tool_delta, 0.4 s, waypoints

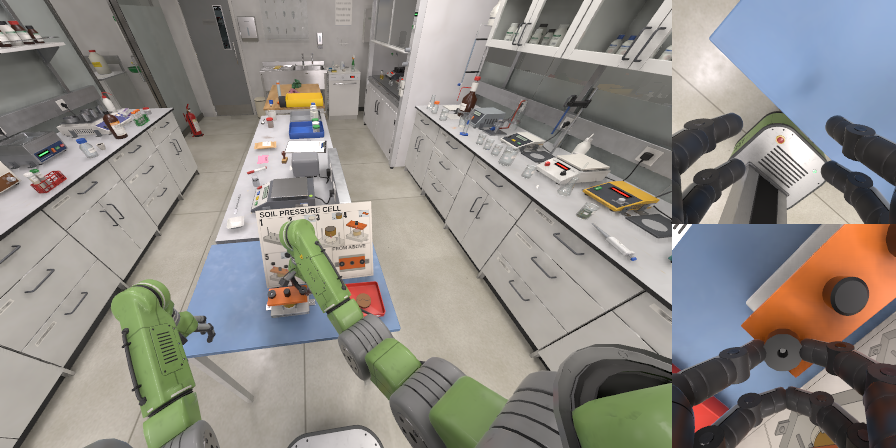R -101 679 417, 0 100 0, -82 0 57, 19, tips 18 -18 145, 18 17 145, -18 5 142, -18 -4 141. L -409 697 234, 0 100 0, 62 0 79, 57, tips 18 36 146, 18 -37 146, -18 -36 146, -18 36 146. Base. Camera 771, 0 68 73, 100 0 0

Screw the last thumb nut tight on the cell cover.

R507485498501499606485t500537477i500451463m500461468r500538469 L500500500500501500501t501500500i500499500m500501500r500501500 B500500500
